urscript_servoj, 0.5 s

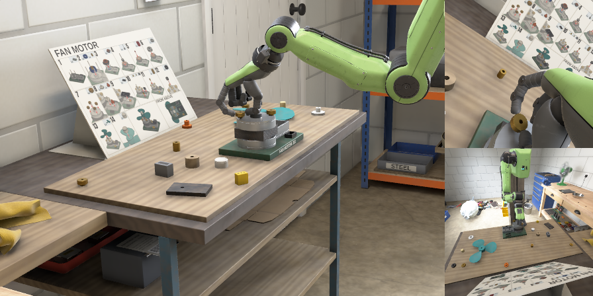R joints 15 12 100 -80 20, 559 -255 101, 0 0 -100, 94 -33 0, 6, tips 7 32 106, 30 62 109, 6 44 70, -10 42 62. Torso joints 790. Base. Camera 187 1241 491, 26 -92 -29, -97 -26 -4
servoj([0.2659, 0.2098, 1.7509, -1.4021, 0.3442])
rq_move(240)
set_thumb([0.007, 0.032, 0.106])
set_index([0.030, 0.062, 0.109])
set_middle([0.006, 0.044, 0.070])
set_ring([-0.010, 0.042, 0.062])
set_torso([0.790])
set_base([0.000, 0.000, 0.0000])

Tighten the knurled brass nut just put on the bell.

servoj([0.2647, 0.2098, 1.7486, -1.3993, 0.3432])
rq_move(255)
set_thumb([0.014, 0.037, 0.106])
set_index([0.024, 0.056, 0.107])
set_middle([0.006, 0.044, 0.069])
set_base([0.000, 0.000, -0.0004])
